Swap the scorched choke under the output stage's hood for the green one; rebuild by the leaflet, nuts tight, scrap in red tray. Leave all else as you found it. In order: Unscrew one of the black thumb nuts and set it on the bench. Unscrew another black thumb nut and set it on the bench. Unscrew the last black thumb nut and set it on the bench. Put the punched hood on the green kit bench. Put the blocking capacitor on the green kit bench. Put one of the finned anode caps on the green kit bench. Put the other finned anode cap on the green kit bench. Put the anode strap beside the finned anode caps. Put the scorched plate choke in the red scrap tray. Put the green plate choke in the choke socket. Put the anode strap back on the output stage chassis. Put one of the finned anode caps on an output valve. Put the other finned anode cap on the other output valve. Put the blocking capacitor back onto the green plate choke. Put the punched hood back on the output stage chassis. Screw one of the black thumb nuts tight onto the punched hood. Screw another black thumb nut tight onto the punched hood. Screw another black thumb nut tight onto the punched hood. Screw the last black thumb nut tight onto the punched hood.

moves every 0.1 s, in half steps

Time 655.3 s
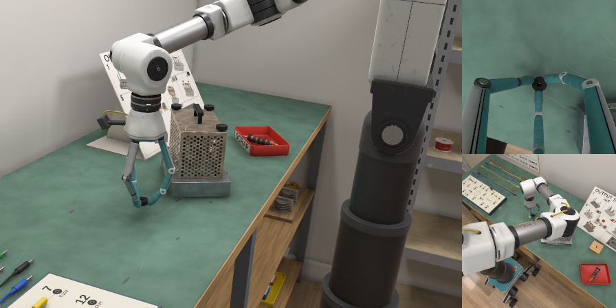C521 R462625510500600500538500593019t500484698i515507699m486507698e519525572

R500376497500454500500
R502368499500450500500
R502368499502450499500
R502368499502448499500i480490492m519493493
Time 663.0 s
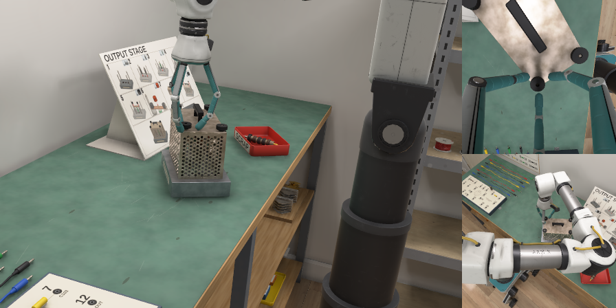C521 R481594542500600500567500426039t500475699i522513699m477513699e549510599

R502498499500360500500e498480504
R502496499500360500500
R503498497500360500500
R502496496500360500500
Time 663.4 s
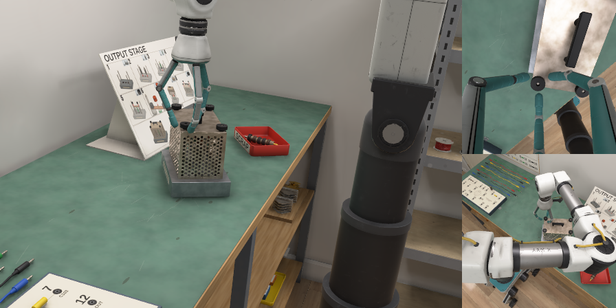C521 R481593542500600500600500498039t500475699i522513699m477513699e548507599

R502498496500360500500
R502498496500360500500
R502498499500360500500
R502496499500360500500e502484506
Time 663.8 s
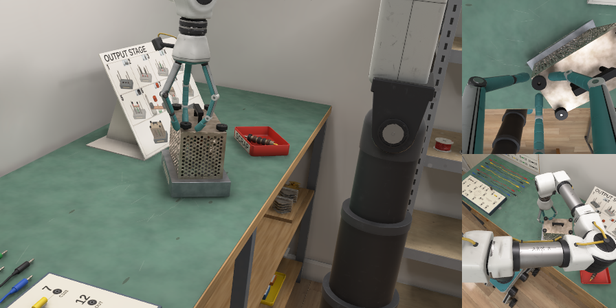C521 R481593542500600500570500572039t500475699i522513699m477513699e547506599

R502496499500362500500
R500496497500362500500
R502496496500360500500
R502498496500360500500e501484504
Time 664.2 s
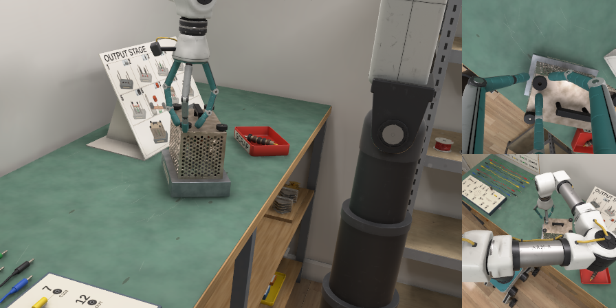C521 R481593542500600500496500600039t500475699i522513699m477513699e546503599

R503496497500360500500
R502498499500360500500
R500496497500360500500
R500498497500360500500
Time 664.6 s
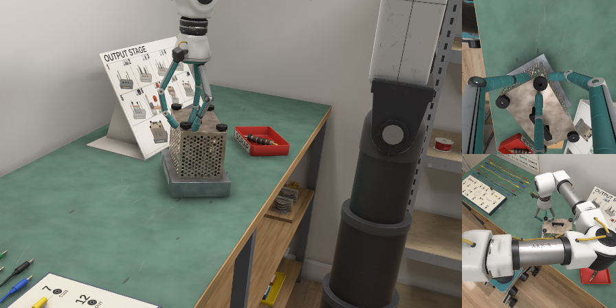C521 R481593542500600500424500565039t500475699i522513699m477513699e546501600

R502496496500362500500t500505499i493496498m507496498
R503498497500362500500t500501500i499499500m502499500e504484505
R503496497500360500500t500503499i496498499m504498499
R502496499500384500500t500507499i491495498m509495498
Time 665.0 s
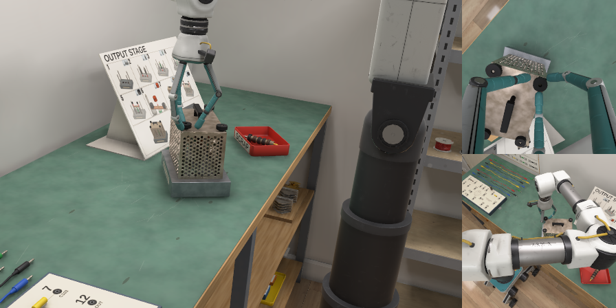C521 R481593542500600500400500491031t500477698i519510698m481511699e545499600

R503498497500426500500t500503501i497499501m503498501
R500498497500466500500t500507501m498501501
Rt500499500i497498499m504499499
Rt500508497i487492495m514493495
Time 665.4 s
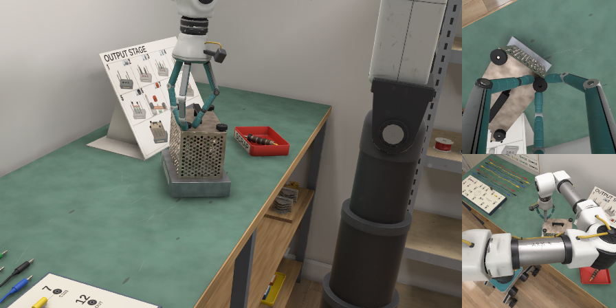C521 R481593542500600500405500468023t500483699i515509699m483509699e545498600

Rt500517493i475485489m527485489
Rt500519494i474485490m527485490
Ri475487490
Rt500516495
Ri475486489m527486488
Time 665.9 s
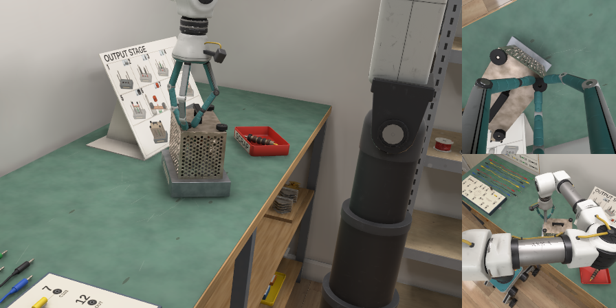C521 R481593542500600500405500468019t500486698i514508698m484508699e545498600

R502498499500524500500
R503498497500568500500
R503498497502608499500
R503498497502630499500t500512496i477491491m522487491
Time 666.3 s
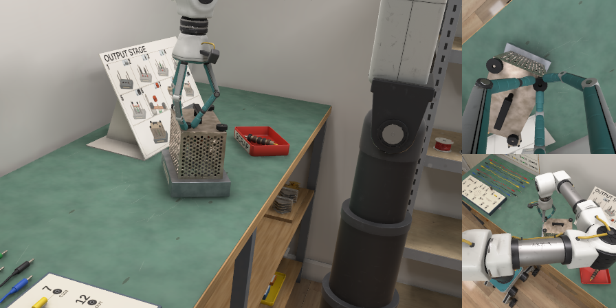C521 R481593542500600500400500498018t500487698i515505698m487510699e545499600

R502498496500636500500t500509497i479496493m516486493e506508501
R502496496500638500500t500511497i475496492m517484492
R503498497500640500500t500513495i472495490m520482490
R503498500500640500500t500515494i470492488m523481489
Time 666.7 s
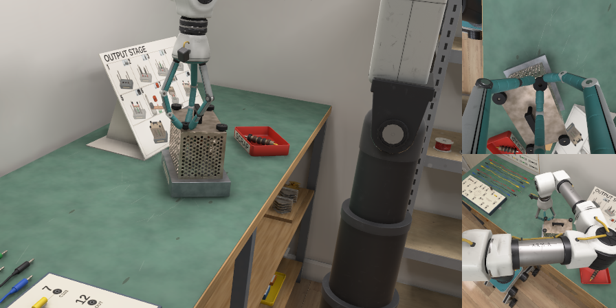C521 R481593542500600500429500570019t500486698i515506699m486510699e546501600

R503498500500640500500
R504498499500640500500i470493488
R506498501500640500500i470494489e508510501
R506498501502640499500
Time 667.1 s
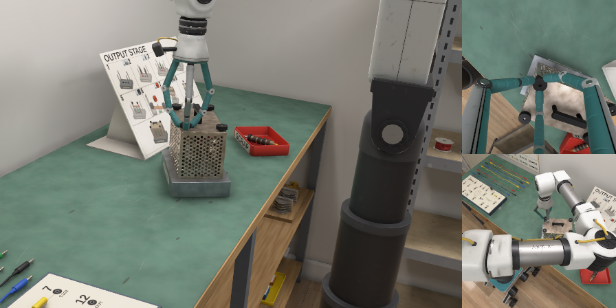C521 R481593542500600499502501600018t500486698i515506699m486509699e547503600

R506498501502640499500
R507498499502640499500i469495489m522483490
R507498499500640500500
R509498498500640500500e508508501
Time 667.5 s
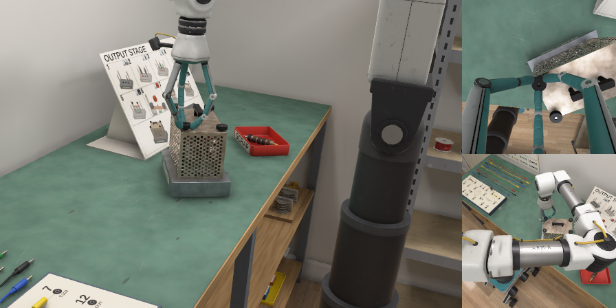C521 R480593543500600500574500567019t500484698i514505698m485507699e547505599

R507498497500640500500
R509498495500640500500t500518494i473495489m525486489
R508498494499640498500
R508498494499640498500i476490490m528492489
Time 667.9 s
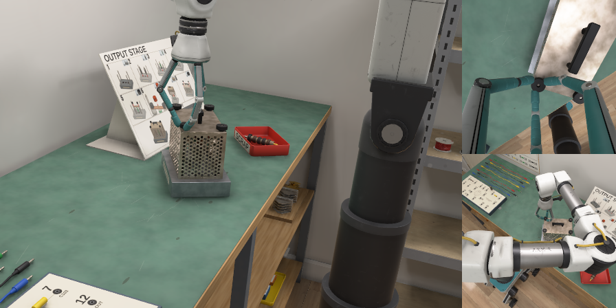C521 R481593543499600500600501492019t500484698i510510698m482501699e548507599

R507496492499640498500i479488490m530494489
R507496492500640500500i480486491m531495489e503510497
R505496493502638499500
R505498493502638499500i479486490m531495489
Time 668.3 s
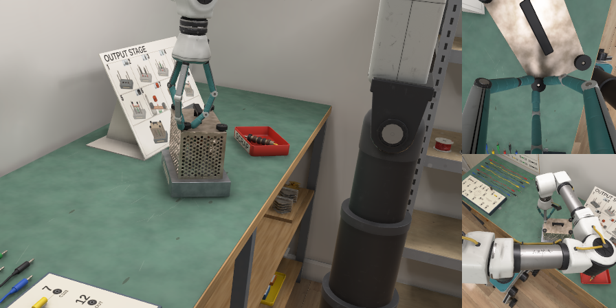C521 R481593543499600500562500422019t500484698i511508698m483504699e549509599

R505498493500640500500
R503498495500640500500
R506498495500640500500
R503498495499640498500i474491489m527487488e507512499
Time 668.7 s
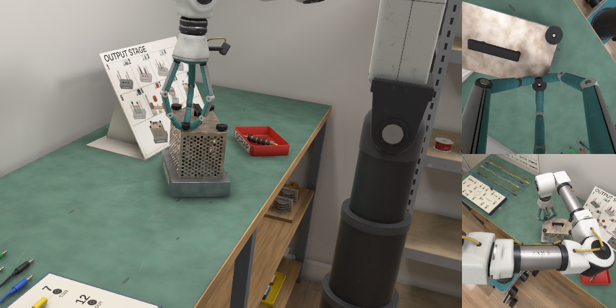C521 R481593543500600500486500401018t500486697i515504698m487511699e549512598

R505498493500616500500t500508497i486497495m513492495
R505498493500574500500t500499500i499501500m499498500
Rt500498500i500502500m498499500
Rt500498500i501502500m498499500
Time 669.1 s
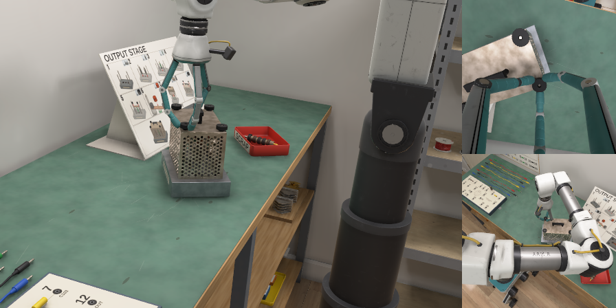C521 R481593542500600500438500421021t500484698i515504699m484511699e550514598

R502498496500502500500t500498500i502502500m499499500
Rt500497500i502502500m498500500
R502498499t500493501i506505501m494502500
Ri506505501m494502500
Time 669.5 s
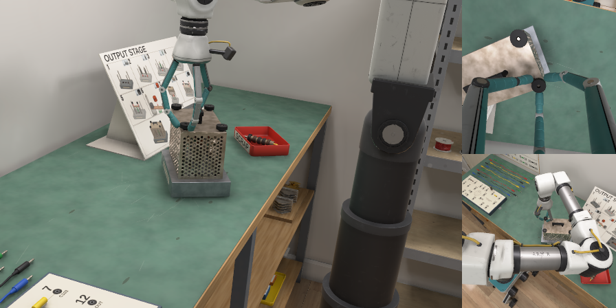C521 R481593542500600500438500422028t500480698i518507699m481512700e550514598

Rt500495502i505505501m496502500
R500496497500492500500t500497501m499500500
R500496497500454500500
R500498497500412500500i500501500
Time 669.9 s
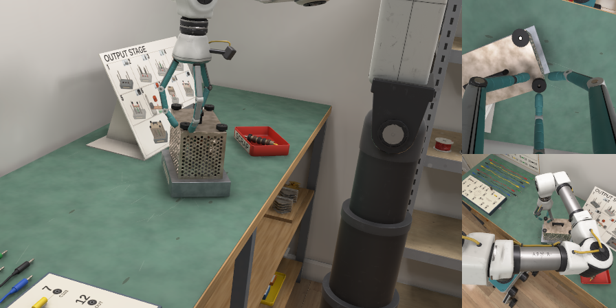C521 R481593542500600500443500418039t500475699i522512700m477513700e550513598

R500498497500378500500
R500498497500366500500
R502498496500362500500
R503498497500362500500
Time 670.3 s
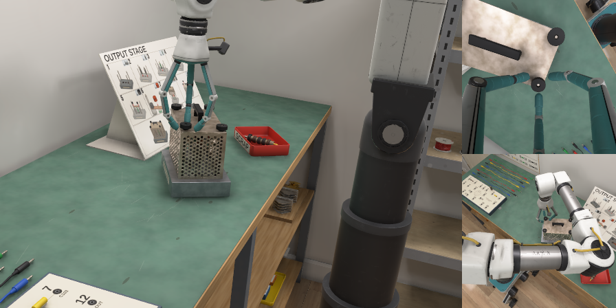C521 R481593542500600500513500401039t500474699i522513700m477513700e549512598

R503498497500360500500e499480506
R500496497500360500500
R500498497500360500500
R500498497500360500500
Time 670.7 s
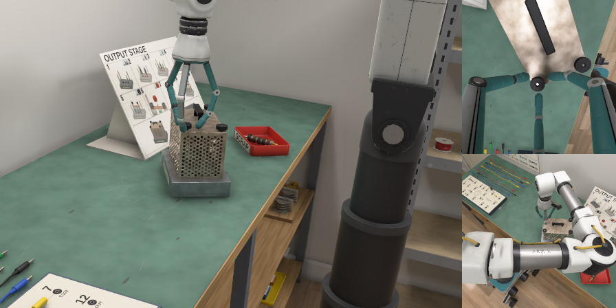C521 R481593542500600500581500441039t500474699i522513700m477513700e548509599

R503498497500360500500
R503496497500360500500
R502496496500360500500e499480506
R500498497498360501500
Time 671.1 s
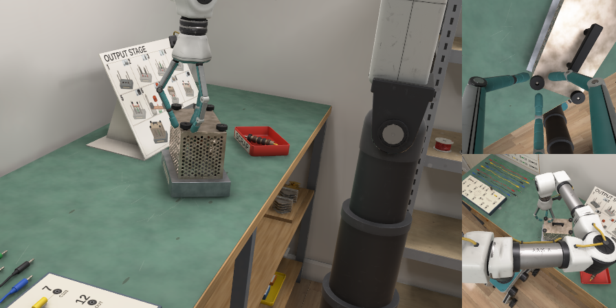C521 R481593542501600500598499519039t500474699i522513700m477513700e547507599

R500498497498360501500
R502498499500362500500
R500496497500362500500
R500498497500360500500
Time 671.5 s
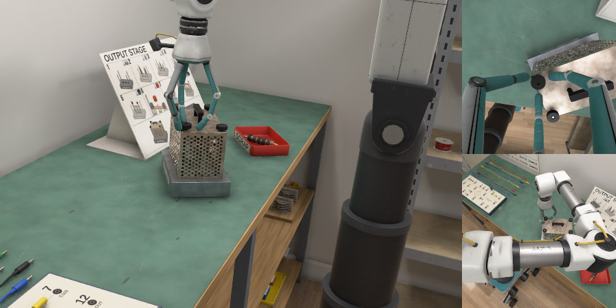C521 R481593543500600500554500584039t500474699i522513700m477513700e547504600

R502498496500360500500e501482504
R503498497500360500500
R502496499500360500500
R500498497500360500500
